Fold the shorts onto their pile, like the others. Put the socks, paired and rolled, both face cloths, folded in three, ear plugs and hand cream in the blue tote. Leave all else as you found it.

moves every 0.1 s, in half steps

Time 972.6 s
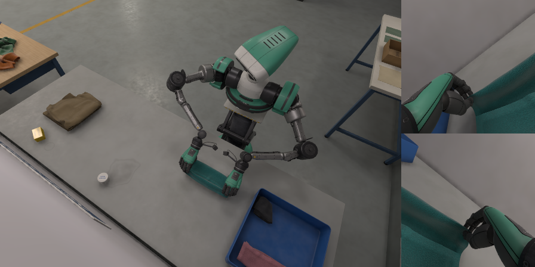C555 R496775376483594470453466419001t517544622i521561626m504558625r488554621l472556609e475698475 L547774346483594470547534582000t516456622i521441626m504443625r488448622l473446609e653734389

R500500500
hold
hold
hold
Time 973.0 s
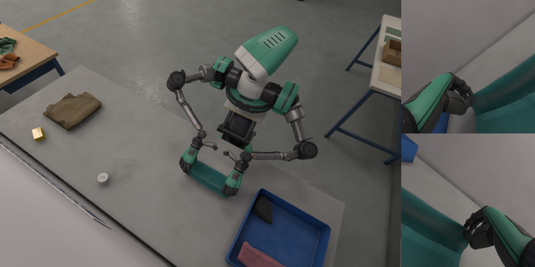C555 R496775376483594470453466419001t517544622i522561626m504558625r488553621l472555609e475698475 L547774346483594470547534582000t516456622i521441626m504443625r488448622l473446609e653734389

hold
hold
R504502507495500504500 L506502510495500504500
R509504516490500506500e498508501 L511506519488500507500
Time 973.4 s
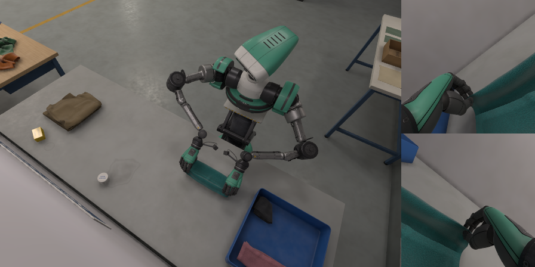C555 R497776377481593468454463419001t517544622i522561626m504558625r488553621l472555609e475698475 L548774347482593468546537581000t516456622i521441626m504443625r488448622l473446609e654735389

R511506522484500509500e495512507 L516508526484500509500
R514506522482500510500 L516508528484500509500
R514508522485500510500 L516510528484500509500
R512512521486500509500e494534508 L515514527486502509500
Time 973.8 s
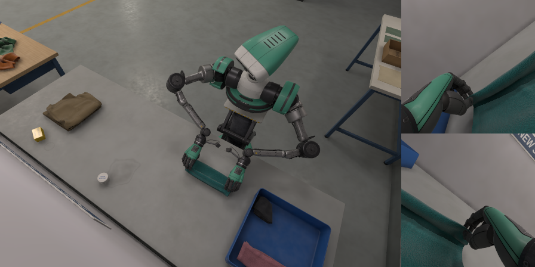C555 R499777381475587458457451424001t517544621i522561626m504558625r488553621l472555609e474701476 L551776352476587457544549575000t516456622i521441626m504443625r488448622l473446609e659737393

R510512518488502507500t500509497e494536508 L512512521488502507500
R509512516490502506500e495532507 L510512518490500506500
R507512515490500506500 L509512516491500505500
R509514516491500505500 L509514516491500505500
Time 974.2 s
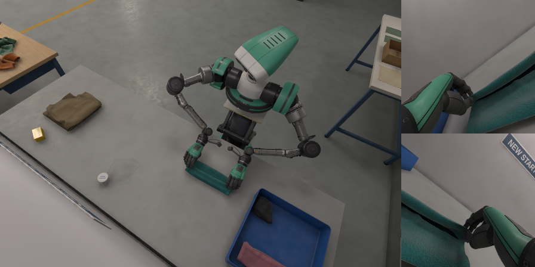C555 R501780385471582451459443429001t517544622i522561626m504558625r488553621l472555609e473708477 L553778356471582451542557571000t516456622i521441626m504443625r488448622l473446609e663740395

R509514514491500505500 L509514514491500505500
R507512512493500504500e500526506 L506514510493500504500t501490496
R505510509494500502500e498526510 L504510507495500504500
R502508506e499522508 L502506506
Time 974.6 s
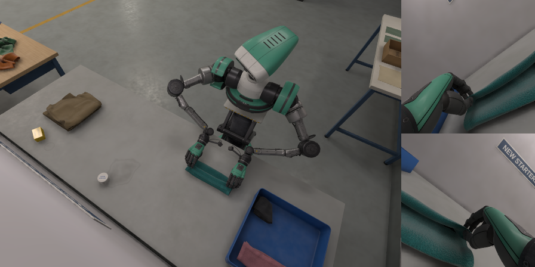C555 R503782387470579447460439432001t517544622i522561626m504558625r488553621l472555609e473713478 L554781358469579447540561568000t516456622i522441626m504443625r488448622l473446609e664742397

R500506503498500501500 L503504503498500501500
L501502502
hold
hold
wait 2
